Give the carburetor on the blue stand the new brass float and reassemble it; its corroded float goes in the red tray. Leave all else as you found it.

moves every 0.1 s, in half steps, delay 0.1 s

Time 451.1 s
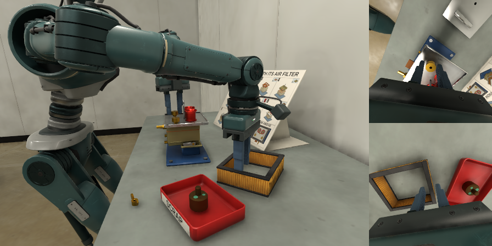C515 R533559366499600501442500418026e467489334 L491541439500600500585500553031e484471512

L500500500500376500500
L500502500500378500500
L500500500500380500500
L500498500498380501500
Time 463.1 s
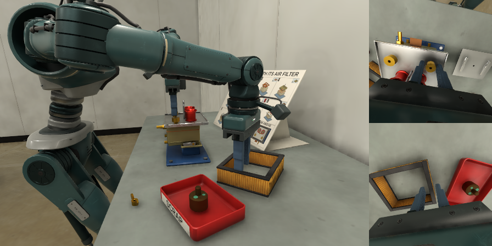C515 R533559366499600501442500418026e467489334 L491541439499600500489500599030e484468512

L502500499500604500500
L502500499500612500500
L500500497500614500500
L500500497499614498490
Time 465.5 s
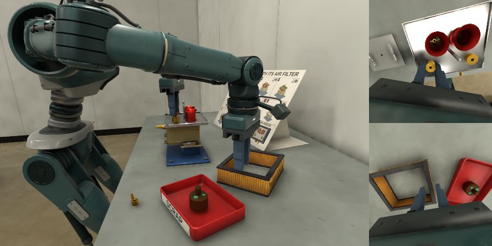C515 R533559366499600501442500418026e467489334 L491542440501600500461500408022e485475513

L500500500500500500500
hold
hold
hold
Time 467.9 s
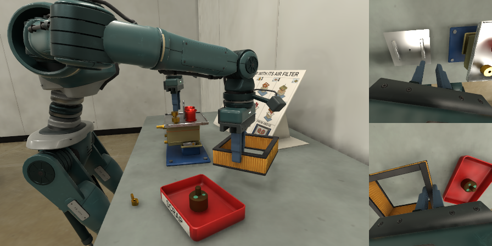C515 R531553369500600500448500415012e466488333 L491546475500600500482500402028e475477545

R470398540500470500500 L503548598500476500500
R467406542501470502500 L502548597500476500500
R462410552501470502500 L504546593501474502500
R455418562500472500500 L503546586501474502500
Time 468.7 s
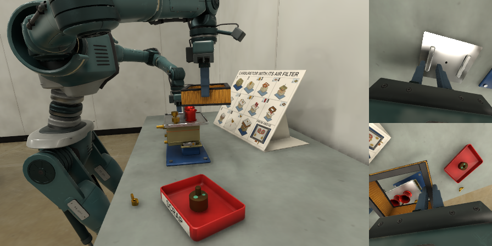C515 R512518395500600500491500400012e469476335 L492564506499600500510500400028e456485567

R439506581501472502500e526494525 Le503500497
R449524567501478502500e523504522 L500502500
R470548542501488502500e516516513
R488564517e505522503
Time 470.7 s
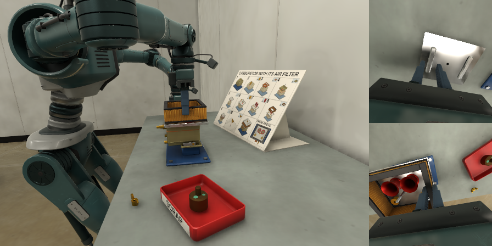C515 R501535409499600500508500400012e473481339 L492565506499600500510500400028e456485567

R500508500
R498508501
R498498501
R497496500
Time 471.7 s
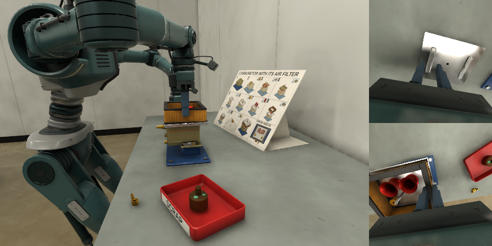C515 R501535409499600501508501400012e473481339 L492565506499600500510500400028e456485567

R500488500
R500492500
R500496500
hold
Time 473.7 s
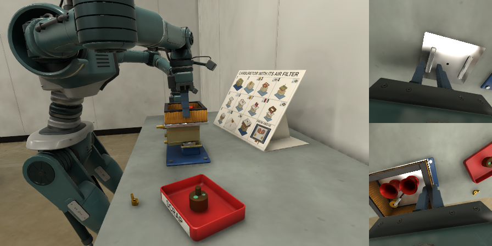C515 R502536409503600501507500400012e473482339 L492565506499600500510500400028e456485567

hold
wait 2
R500500500500500500514 L501512502
L501524502500502500500
L501532502
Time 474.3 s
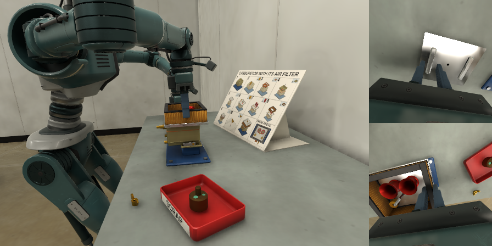C515 R502537409504600501507501400019e473482339 L492567507499600500509500400028e456485567

R500498500 L501530502502500499472
L501520502
R500496500 L500510500500500500500
R500480500
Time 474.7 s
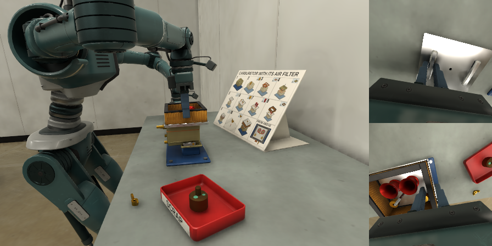C515 R502536409503600501507501400026e473482339 L492572507500600500509501400014e457488566

R499460498500502500505
R493450488500508500500
R486454473500516500500
R471480446500530500500
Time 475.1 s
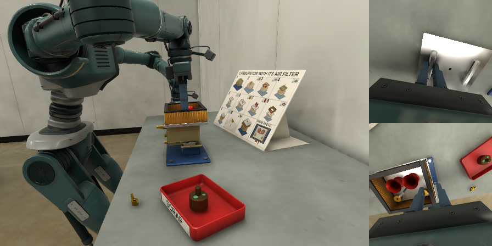C515 R500527406504600501502501400031e470478336 L492572507500600500509500400013e457488566

R458512426500544503500 L500500500
R452540416500558503500 L499482498
R453554420501564502500 L501460494
R454560421501566502500 L503438485
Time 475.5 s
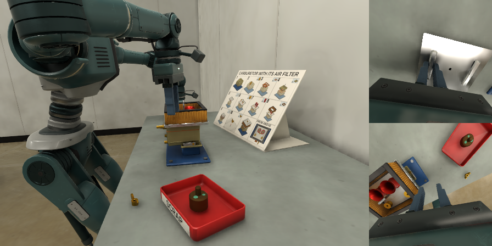C515 R491534390503600500464501407031e453481324 L492568506499600501509501400013e457487566

R454562421501562502500 L505424475
R454564421498562501500 L510412461
R455564423498560501500 L509406451
R455562423501560502500 L509404448e530454470
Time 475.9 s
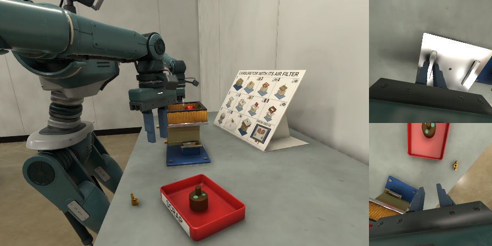C515 R481547374502600499426501432031e433482316 L494551499500600501509501400013e460480564

R455562423501560502500 L509406448e529450469
R457560429501562502500 L510408446
R462556435500558500500 L512410441
R475548456500536500500e465496498 L513422430
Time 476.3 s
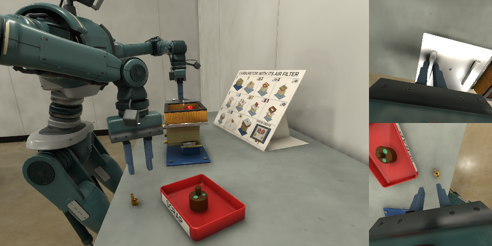C515 R473558360501600500406501466031e419480315 L496534489499600501509501400013e465472558

R487540477500514500500e487504500 L515436418
R497526490 L520456404
R497514497 L522472397
R499504498 L520486395
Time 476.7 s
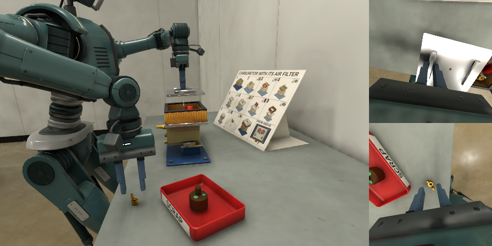C515 R470566355501600500403501476031e414480315 L499522471499600501509501400013e474465544

R500502500 L520492395e534490402
L520498395e529494399
L518500408e520500411
L512510439e512506441
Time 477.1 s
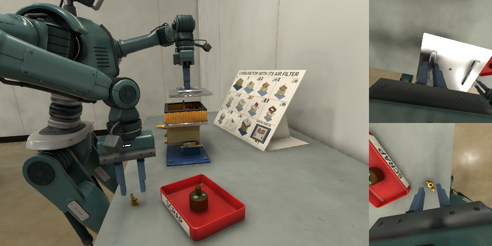C515 R470566355501600500403501476031e415479315 L504520447499600501509501400013e483464518

L507518471
L504518489
L503512495
L502506496
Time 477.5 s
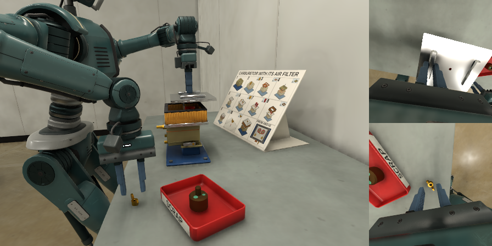C515 R470566355501600500403501476031e415480315 L505524443499600500509501400013e483465514

hold
L500500500
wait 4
L497498500
L492498499
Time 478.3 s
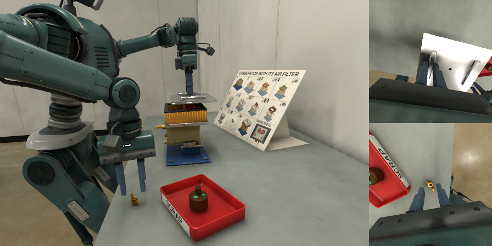C515 R470566355501600500403501476031e415480315 L505524442500600500509500400013e483466514

L489498499
L489498499
L489498499
L489498499
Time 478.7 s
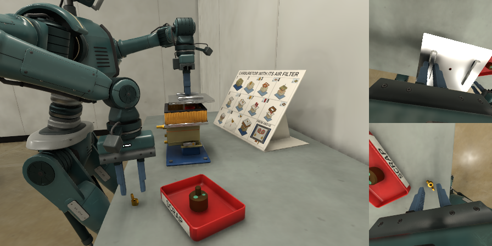C515 R470566355501600500403501476031e415480315 L503524442500600500509500400013e483465514

L489498499
L489500499
L489500499
L489498499
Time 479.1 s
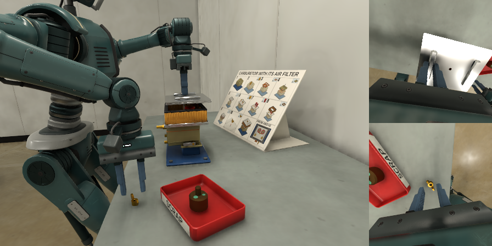C515 R470566355501600500403501476031e415480315 L500524442500600500509500400013e483465515

L490498498
L492502499497500500500
L494506499
L497508500
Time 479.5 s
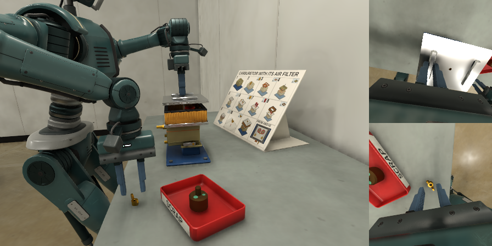C515 R470566355501600500403501476031e415480315 L499525442500600500509500400013e483465515

L499510498
L499510498
L500510500
L500510500
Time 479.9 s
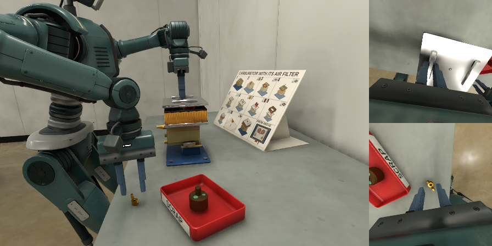C515 R470566355501600500403501476031e415480315 L498527442500600499509499400013e483467515

L500510500
L500510500
L500510500
L500508500
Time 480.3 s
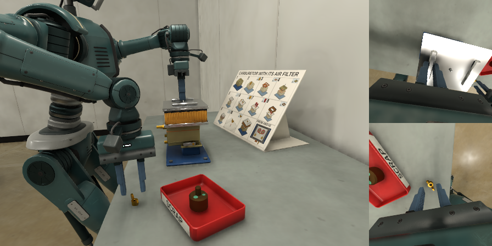C515 R470566355501600500403501476031e415480315 L498529442500600500509500400013e484468515

L499506498
hold
hold
L500502500
hold
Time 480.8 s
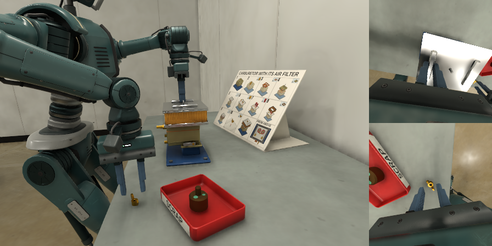C515 R470566355501600500403501476031e415480315 L498530441500600500509500400013e484468515

hold
R500514500 L500502500500500500515
R498526501501502502500 L500500500
R498534501
R500530500500500500477
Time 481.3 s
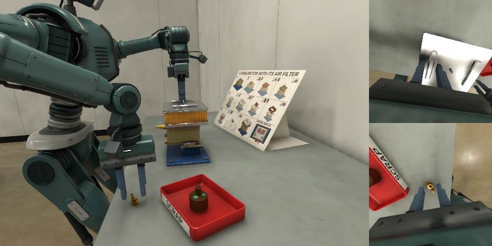C515 R470570355501600500403501477031e416480315 L498531441500600500509500400028e484468515

R500520500
R500512500 L500498500
L498482501
L498464507
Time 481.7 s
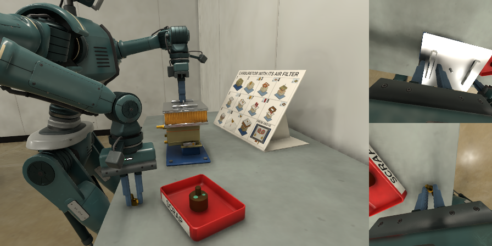C515 R470573355501600500403501476013e419481315 L498529442500600500509500400028e484468515

L493458526500498500500
L486464550500494500500
L480478576500492500500
R500498500 L475488593501490502500
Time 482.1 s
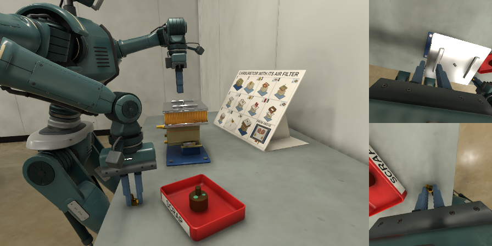C515 R470573355501600500403501476013e419481315 L495522451500600499512499401028e481464525

R501482502 L473494600501490502500e465492596
R502460506500502500500 L471494601501490502500e456490598
R508442522500504500500 L470494602501490502500
R517432540500508500500 L470496602501490502500
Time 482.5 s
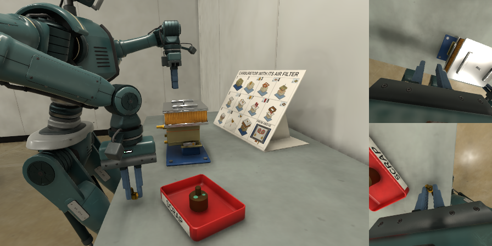C515 R471566357501600500402501478013e417480315 L489520472500600500520500402028e472463545

R525426559498512501500 L473496600500490500500
R530424571498514501500 L474494594500490500500
R531424576500514500500 L478496575501492502500
R532426574500514500500 L485498551
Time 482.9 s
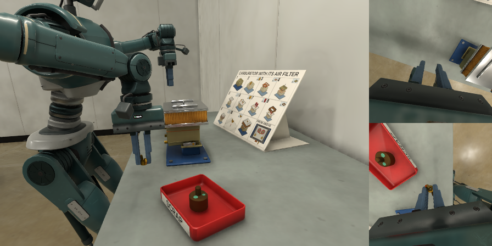C515 R476552369501600499401501486013e424481315 L484520490500600499526499403028e462465560

R533426571500516500500 L493498526503498500500
R531426573500516500500e594492526
R532424574500516500500e596482535 Le500496500
R534426576500514500500e597478542 L500502500
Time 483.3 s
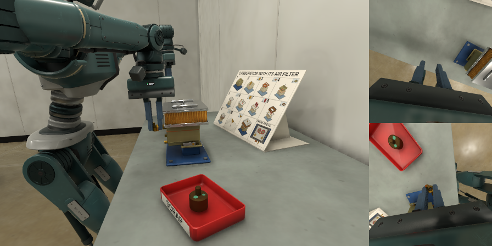C515 R482536385501600499400501497013e442482319 L483519495500600500527500404028e457465565

R534434583500514500500e600474555
R535446587500516500500
R540460594500516500500
R541472598502514499500
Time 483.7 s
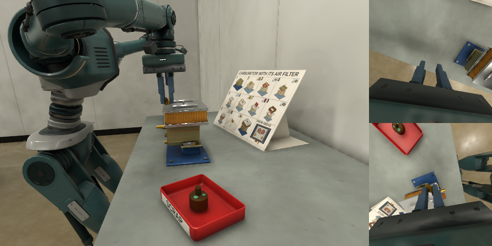C515 R490523403500600499400500508013e463476330 L483519495500600501527501404028e457465565

R540482596502514499500
R535488587502514499500
R525500559
R513514531500504500500
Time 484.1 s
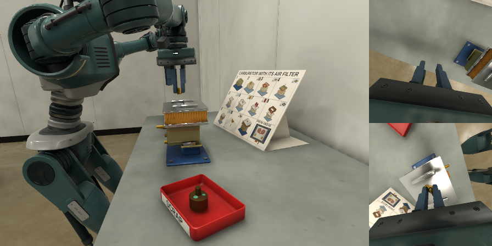C515 R498519422501600499402501518013e480473348 L483519495500600501527501404028e457465565

R505516512
R504512505
R503506503
hold
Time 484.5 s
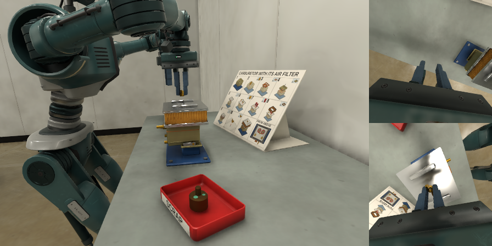C515 R499522425500600499402501519013e483474352 L483519495500600500527501404028e457465565

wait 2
R500502500
hold
R500500500
hold
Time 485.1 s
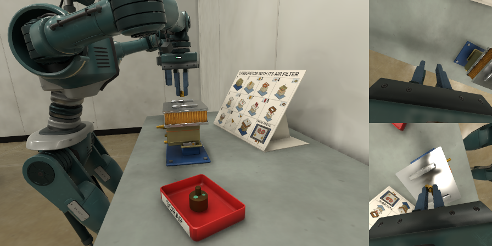C515 R499522425500600499402501519013e483474352 L483519495499600500527501404028e457465565

hold
R501502502
R501504504
R502506509
R500506510
R502508509
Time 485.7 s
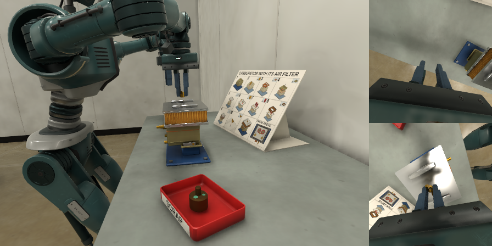C515 R499523426500600499402501519013e483475353 L483519495499600500527501404028e457465565

R502508509
R501508507
R501510504
R501510502
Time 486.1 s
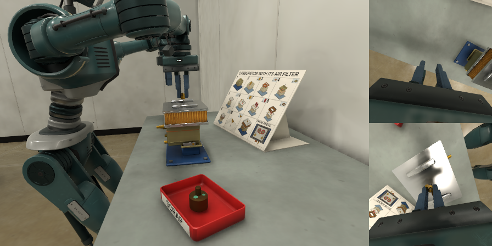C515 R500525427500600499402501519013e484475355 L483519495499600500527501404028e457465565

R500512500
R500512500
R500512500
R500510500
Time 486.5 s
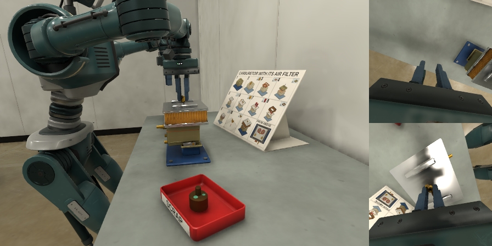C515 R500527428500600499402500519013e485477355 L483519495499600500527501404028e457465565

R500510500
R500508500
hold
hold
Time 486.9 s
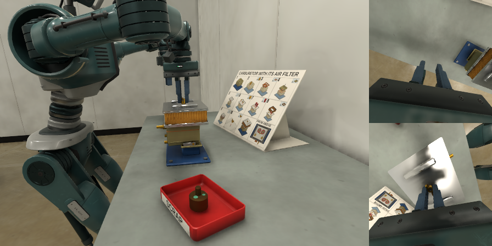C515 R500529428501600499402501519013e485478355 L483519495500600500527501404028e457465565

R498506501498546501500e501496502
R497506500498592501500
R497506500498612501500
R497506500498614501500
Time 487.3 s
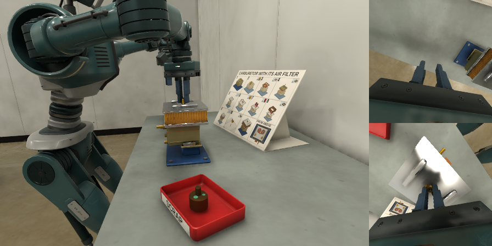C515 R500529428500600499424501565013e485477355 L483519495499600500527501404028e457465565

R497506500498614501500e500496500
R497506500498616501500
R497506500498614501500
R497506503498606501525
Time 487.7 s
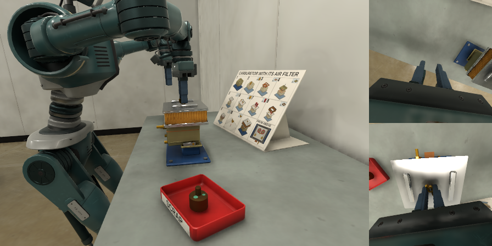C515 R500529428499600500495500600013e484476354 L483519495499600501527501404028e457465565

R497502503498570501500
R497500503498528501500
R500494500
R502492499
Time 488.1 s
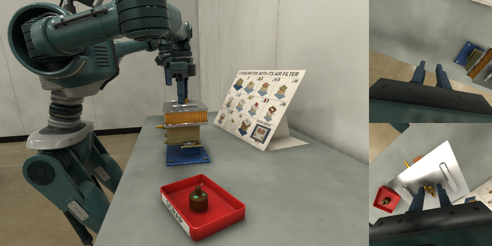C515 R500529428499600499526501597038e485476355 L483519495499600500527501404028e457465565

R501490502
R498488507500498497500
R478492518500484497500
R460496530500466500500e511490522
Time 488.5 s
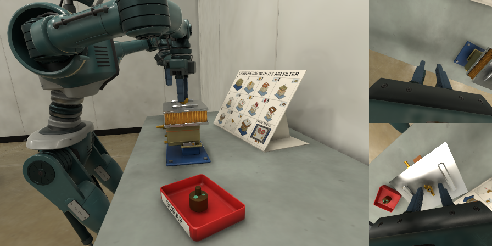C515 R499527429500600499525501597038e485475355 L483519495499600500527501404028e457465565

R469500541500458500500
R494500543500456500500
R524500535500458500500
R543500521500458500500
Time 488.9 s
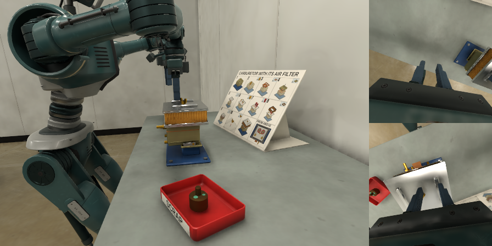C515 R495527437500600499495501600038e488474362 L483519495500600501527501404028e457465565

R550502498502458499500
R541502477503456500500
R513500459500456500500
R485500450500458500500
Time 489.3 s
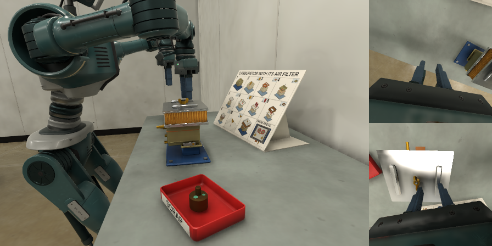C515 R503527435500600500465500594038e488475363 L483519495500600500527501404028e457465565

R459500453500458500500
R442500464500458500500
R440500487500458500500
R453500512500458500500
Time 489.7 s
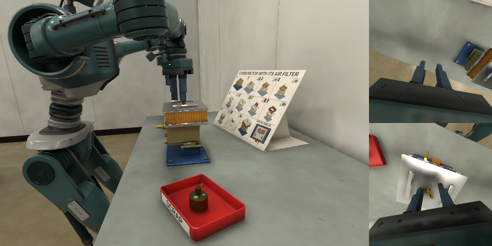C515 R495527427501600500438501578038e484476354 L483519495499600500527501404028e457465565

R477502535498458501500
R500502547500458503500
R523500543501458502500e520496543
R538500528502458499500
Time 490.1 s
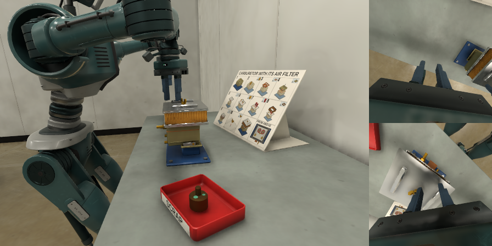C515 R492527435500600499415500553038e487476360 L483519495500600501527501404028e457465565

R542500497502458499500
R534500469500458500500
R520500445500458500500
R501500435500458500500
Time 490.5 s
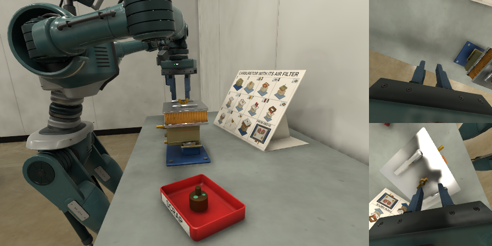C515 R498527432500600500404500528038e487476359 L483519495500600500527501404028e457465565

R478502438500458500500
R462502456500458500500
R457500489500458500500
R460500517500458500500
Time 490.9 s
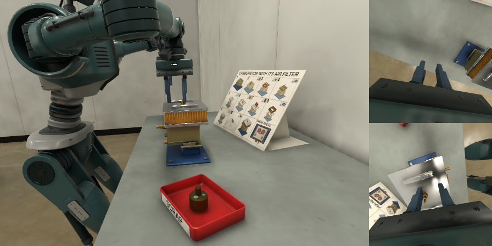C515 R493527422501600500400501494039e480477348 L483519495499600500527501404028e457465565

R475500539500458500500
R495500548500458500500
R519500542500456500500
R536500522500458500500e512496521
